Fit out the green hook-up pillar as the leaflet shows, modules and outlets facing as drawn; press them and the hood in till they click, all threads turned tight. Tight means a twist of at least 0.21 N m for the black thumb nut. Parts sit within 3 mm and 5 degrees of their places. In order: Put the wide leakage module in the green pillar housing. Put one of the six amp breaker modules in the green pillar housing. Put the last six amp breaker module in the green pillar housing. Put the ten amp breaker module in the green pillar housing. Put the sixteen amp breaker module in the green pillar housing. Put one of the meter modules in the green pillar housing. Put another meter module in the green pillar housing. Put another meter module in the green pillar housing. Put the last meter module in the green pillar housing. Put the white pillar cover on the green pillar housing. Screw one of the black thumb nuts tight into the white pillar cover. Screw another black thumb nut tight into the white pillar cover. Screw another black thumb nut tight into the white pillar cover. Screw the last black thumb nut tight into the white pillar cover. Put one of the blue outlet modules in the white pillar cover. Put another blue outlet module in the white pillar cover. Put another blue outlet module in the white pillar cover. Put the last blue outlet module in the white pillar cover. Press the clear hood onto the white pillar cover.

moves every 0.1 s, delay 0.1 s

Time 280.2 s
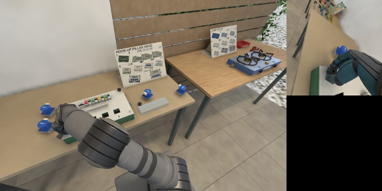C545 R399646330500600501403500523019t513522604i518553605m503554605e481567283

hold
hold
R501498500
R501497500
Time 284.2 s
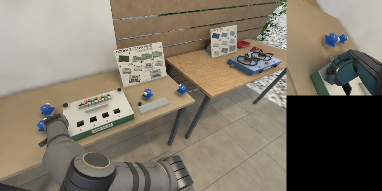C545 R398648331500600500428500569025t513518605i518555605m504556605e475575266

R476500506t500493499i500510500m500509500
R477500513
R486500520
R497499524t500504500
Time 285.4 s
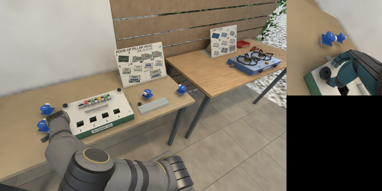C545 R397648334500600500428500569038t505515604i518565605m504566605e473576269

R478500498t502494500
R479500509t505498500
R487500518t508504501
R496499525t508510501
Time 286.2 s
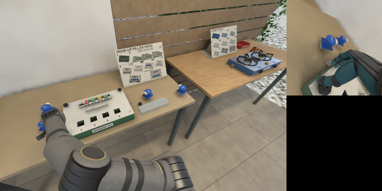C545 R393648337500600499428500569044t530509603i518565605m504566605e470580273

R521501491t482507500
R511502485t478499501
R499502486t476491503
R489502490t475486503
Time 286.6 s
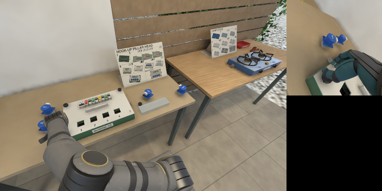C545 R397648333500600500428500570027t529526601i518565605m504566605e474577268

R483502502t477487501
R481501512t476491498
R489501521t481495497
R499501527
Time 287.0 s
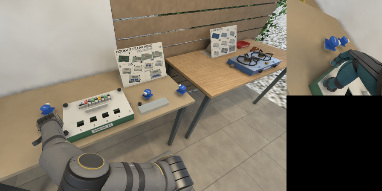C545 R391648332500600500428501569047t510506604i518565605m504566605e471580268

R512501527t487508498
R522501525t485512498
R528501515t481514497
R530501505t476516497
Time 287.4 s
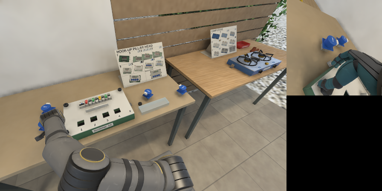C545 R392648337500600499429501570051t523502604i518565605m504566605e470581272

R522501496t473516497
R506500487t477522496
R489501480t504505501
R481500484t513498503
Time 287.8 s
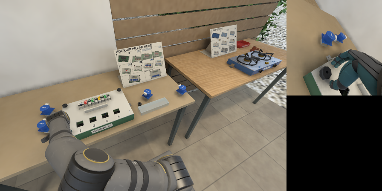C545 R397649334500600500428500569035t497518601i518565605m504566605e473576269

R479500498t515495503
R478500507t517498502e486519507
R484500517t518506502
R495501525t514513501
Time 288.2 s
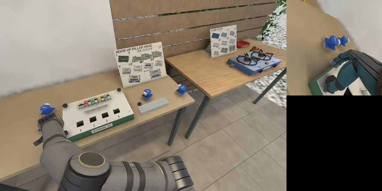C545 R391649333501600500427501569051t510502604i518565605m504566605e470580269

R509500525t506515500
R520499518t500512499
R526500507t494508499
R527501495t491500500
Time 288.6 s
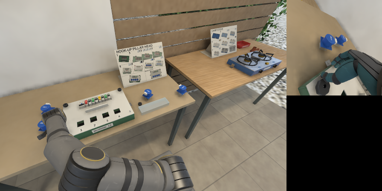C545 R393649339500600500428500569031t526522603i518565605m504566605e470581272

R518502483t489492502
R506502475t491485503
R491503475t494480503
R481502481t500481502
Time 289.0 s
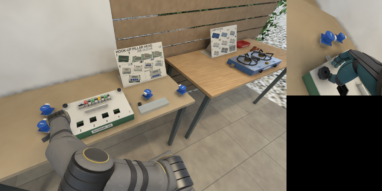C546 R398649335500600500428500569029t507524602i518565605m504566605e473576269

R476501493t507485502
R477500507t511494501
R486500519t509501501
R497500525t507506501
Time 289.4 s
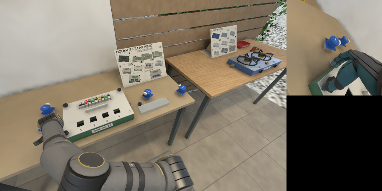C545 R391649333501600500427501569052t512501604i518565605m504566605e471580268

R511499525t503510501
R521498521t497513500
R529496510t494513500e512482497
R533495498t487509500
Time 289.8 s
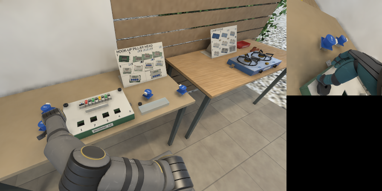C545 R393649338500600500428500569041t531512604i518565605m504566605e470580273

R526498483t484499501
R515503472t483487503
R505504472t484477505
Rt488472504
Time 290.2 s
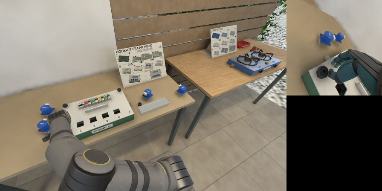C546 R399648334500600500428499570019t511534600i518565605m504566605e474576268

Rt496473502
R500501498t502490501
Rt506501501
Rt507506501
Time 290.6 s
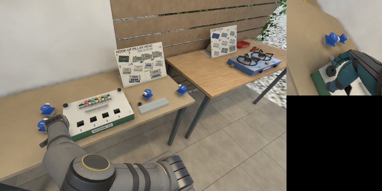C545 R399649331500600500428500569047t506506604i518565605m504566605e475575265

Rt505506500
R500500502
R497500505
R493500506
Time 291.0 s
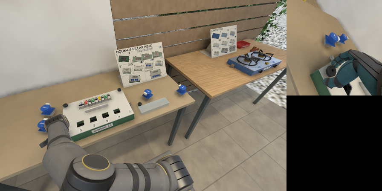C545 R399649331500600500428500569041t512512604i518565605m504566605e475575266

R486500503
R480500501
R478500505
R481500513t501503500
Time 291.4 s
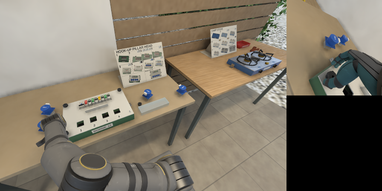C545 R394649331501600500428501569044t512510604i518565605m504566605e472578267

R489500521t501506500
R500499526t499508500
R513498526t497508500
R523497520t492507500
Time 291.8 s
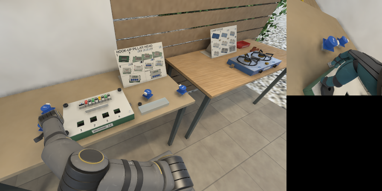C545 R390649336500600500428500569041t520513604i518565605m504566605e469582271

R531496506t490501500
R529497489t490496500e517480485
R517499475t496495500
R506502470t501496500
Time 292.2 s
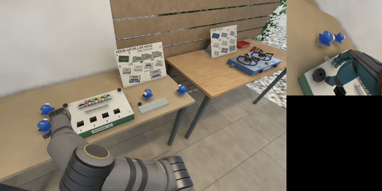C545 R398648338500600500428500569036t510517604i518565605m504566605e473577271

R501503478t503496500
hold
R500500496
hold
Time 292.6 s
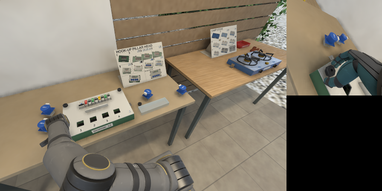C545 R399648331500600500428500569040t512513604i518565605m504566605e475575266

hold
hold
R498500504
R494501506
R487501504
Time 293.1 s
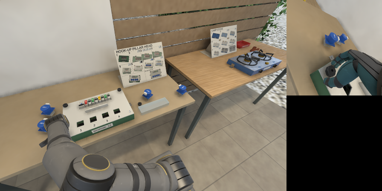C545 R399648331500600500428500569040t512513604i518565605m504566605e475575266

R481501501
R478500504
R479500511
R487500519t501506500
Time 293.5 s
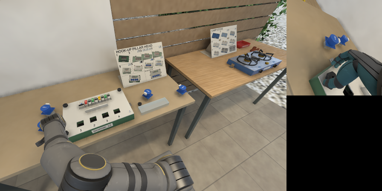C545 R394649332501600500428501569045t512508604i518565605m504566605e471579267

R497499525t500508500
R510499526t497509500
R521497522t493508500
R530496510
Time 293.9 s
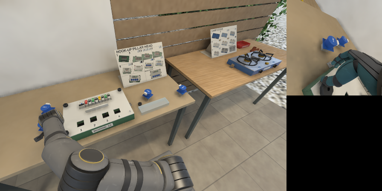C545 R391649337500600500428500569039t521514604i518565605m504566605e469582272

R531496493t490497500
R520498477t495495500
R508502470t500496500e509493475
R501503475t502496500
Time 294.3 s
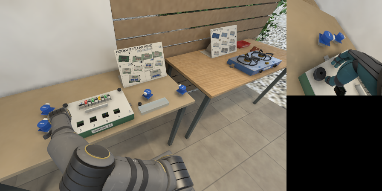C545 R399648337500600500428500569036t510517604i518565605m504566605e474575270

hold
hold
hold
hold
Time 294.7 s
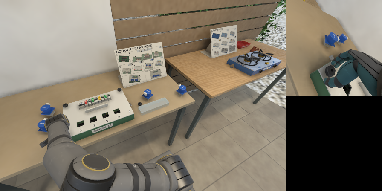C545 R399649331500600500428500569040t512513604i518565605m504566605e475575265

R500500500500501500500t501503500i500497500m500497500
Rt501505500i500495500m500495500
R500500501500502500500
Rt500504500i500495500m500495500
R501499501500502500500t500504500i500495500m500495500
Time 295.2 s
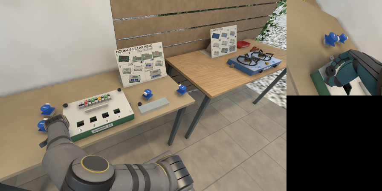C545 R399649331500600500429500570032t513517604i518561605m504561605e474576265

R501499500500504500500m500495500
R501499500500508500500t500504500i500495500m500495500
R501499501500513500500t500504500i499500500m500495500
R501500501500522500500t500504500m500495500
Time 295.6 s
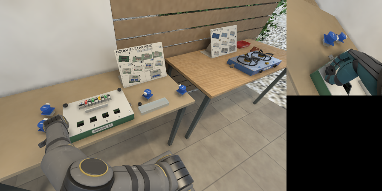C545 R399649331500600500431500573024t513520604i518558605m504557605e474577263

R501500500500529500500t500503499i499496499m500499499
R500500500500535500500t501513496i500489497m500496498
R500500500501537500500t503522492i500483495m500494497
R500499500501538500500t504525491i499482494m500492497
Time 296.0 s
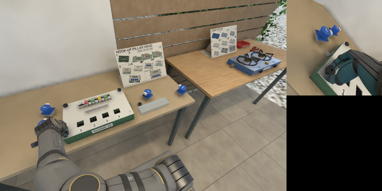C545 R399649331501600499454501589020t512522604i517557605m504554605e470585257

R500499500501538500500t505525491m500492497
R500499501501538500500i499482494m500492497
R500499501500539500500
R500499501500539500500t506525490
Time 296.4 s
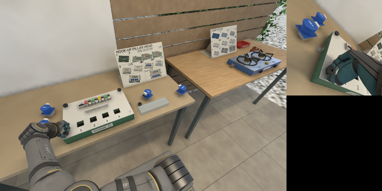C545 R399649331500600500493500600018t511524604i517556605m503553605e466597257

R500499501500538500500
R500499501500538500500
R500499501500536500500
R501499502500527500500
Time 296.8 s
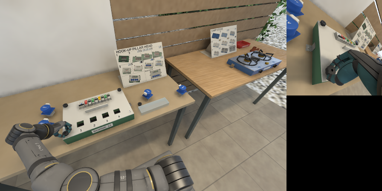C545 R399649330500600500535500594018t510524604i518555605m503553605e461604267

Rt508525490
hold
hold
hold
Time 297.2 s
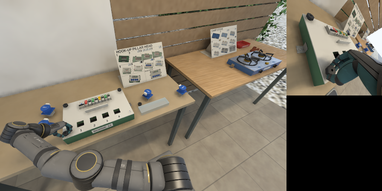C545 R399649330501600501556499583018t511524604i518555605m503553605e460607280

hold
R500499502499499501500t506519494i499486496m501494498
R500499502499496501500t502507499i499495499m500498500
R500499502499487500500t500499500i500501500m500501500
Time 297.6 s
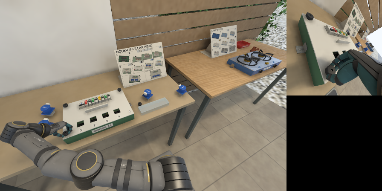C545 R399649330501600500556499583018t511524604i519556606m503553605e460607280

R500499502499474500500t500499500i500501500m500501500e504491455
R500499501499457500500t500499500i500502500m500502500
R501499501500443500500t500499500i500502500m500503500
R502499501500434500500t500495500i500505500m500506500
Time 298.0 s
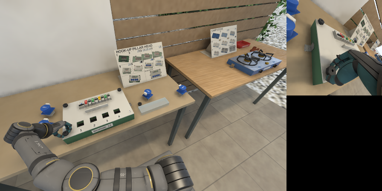C545 R399649331500600499529501596023t511521604i518558606m503556606e461604269

R502500501501430500500t501494499i500506499m500508499
R503501501501428500500t501495500i500504500m500506500e529435500
R503502501501428500500t502498500m500503500
R503502500500428500500
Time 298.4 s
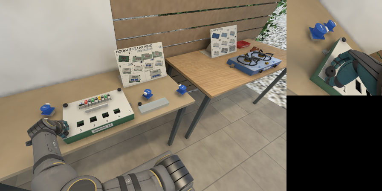C545 R399649331502600498446503584035t512515604i518563606m503563605e471583260

R501498500501431501500i499499500m500499500e532445572
R499496498501449502500
R498495498501470502500
hold
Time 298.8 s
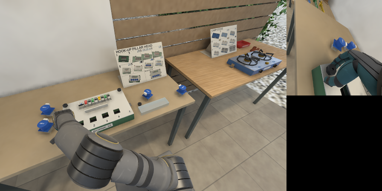C545 R399650330503600500409502541035t513516604i517563606m503563605e477570275

hold
hold
hold
R500499502t500502500i500496500m500497500
R500499502500501501500t500504500i500494500m500495500
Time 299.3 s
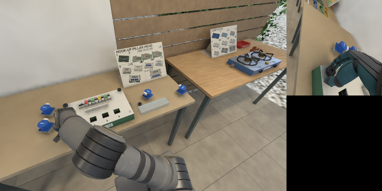C545 R399649331502600501406501535034t513516604i517562606m503563605e479569279

R501500502500502501500t500504500i500494500
R501500501500504500500t500504500i500494500m500495500
R501499501500508500500t500504500i500494500m500495500
R501500501500514500500t500504500i500499499m500495500
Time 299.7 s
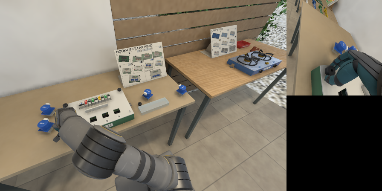C545 R399649331501600501407501536025t513519604i517557606m503557605e479569279

R501500500500523500500t500501500m500495500
R501500501500532500500t500499500m500495500
R501500500501539500500t501505499i500494499m500499499
R501499500501542501500t502516496i500487497m501496498
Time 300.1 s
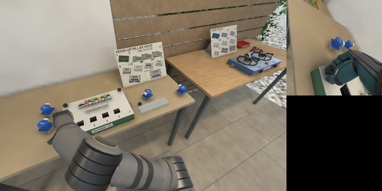C545 R399649331502600500417502555022t512520604i518557605m503553606e477572272

R500498500502543501500t503525491i499482494m501493496e479548455
R500498500502544501500t503527490i499481493m501492496
R500498500502544500500i499481493m500492496
R500498500502544500500m500492497
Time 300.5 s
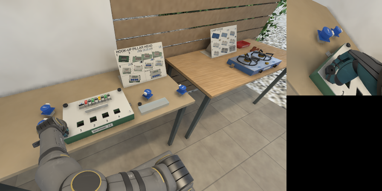C545 R399649331501600500450501587018t512522604i518555605m504552605e470585258

R500498500502544500500t505526490
R500498500502544501500
R500498501502543501500
R500498501501543500500
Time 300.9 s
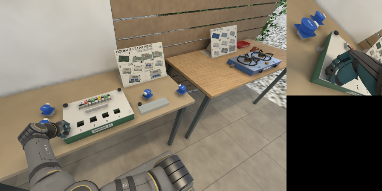C545 R399649331501600500496500600018t510523604i519554605m503552605e465598257

R499498501501543500500t508526490
R499498501501541500500
R500498501501530500500
R501498502500518501500
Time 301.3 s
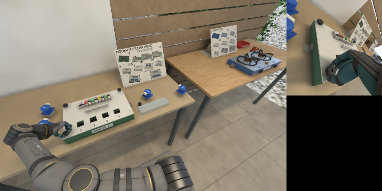C545 R399649331501600502541498591018t509523604i519554605m503553605e460605271

Rt510526490m501490495
hold
R500498502
hold
